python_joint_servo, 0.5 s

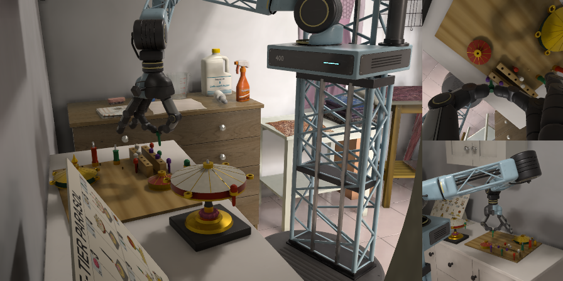R joints 64 75 73 117 -83 68 114, 620 -119 947, 0 0 -100, 42 -91 -1, 7, tips 0 -18 158, 30 111 168, 0 12 160, -30 111 168. Torso joints 635. Base. Camera 1204 899 1283, -58 -76 -30, -79 61 -2
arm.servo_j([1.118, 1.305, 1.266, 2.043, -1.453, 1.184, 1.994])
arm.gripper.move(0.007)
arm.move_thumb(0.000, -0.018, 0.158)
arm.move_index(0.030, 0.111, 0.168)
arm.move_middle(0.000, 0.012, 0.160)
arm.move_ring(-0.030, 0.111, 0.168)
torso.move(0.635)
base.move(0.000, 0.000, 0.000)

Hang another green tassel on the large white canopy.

arm.servo_j([0.879, 1.305, 1.307, 1.950, -1.405, 1.228, 2.138])
arm.gripper.move(0.000)
arm.move_thumb(0.000, -0.015, 0.157)
arm.move_index(0.030, 0.110, 0.168)
arm.move_middle(0.000, 0.009, 0.159)
arm.move_ring(-0.030, 0.116, 0.164)
